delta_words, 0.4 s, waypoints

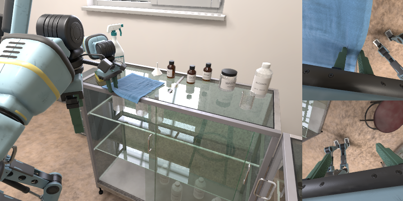R -188 304 453, 0 100 1, 28 1 -96, 110. L -192 481 949, 6 100 6, -65 9 -76, 27. Camera 1453, 0 50 86, 100 0 0

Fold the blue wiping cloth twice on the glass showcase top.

R right 4 down 1 away 4 tipaway 0 L right 17 up 1 away 21 tipaway 1 ccw 1 close 10
